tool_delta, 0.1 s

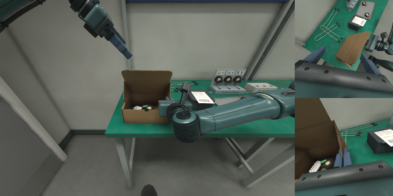R 97 246 373, 1 25 97, 100 0 -1, 3. L -79 35 382, 54 76 37, 31 23 -92, 110. Base. Head 1 33. Camera 355, 0 54 84, 100 0 0

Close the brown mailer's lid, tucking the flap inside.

R500500500500500500502 L512493526490496514500
